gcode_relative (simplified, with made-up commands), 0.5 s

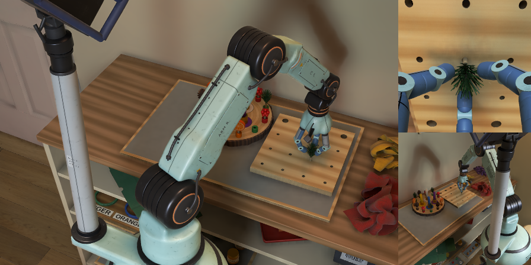R 502 -193 88, 1 0 -100, 47 88 0, 30, tips 0 -21 147, 21 12 147, -20 12 147. Base. Camera -690 -456 1258, 64 35 -68, 45 -89 -4

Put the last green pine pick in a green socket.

G91 G1 X-0.6 Y0.8 Z9.5 A0.0 B0.0 C0.0 S10.5
M100 (thumb) 0.0 9.8 -4.3
M100 (index) -11.9 -6.2 -6.3
M100 (middle) 12.0 -7.2 -6.3
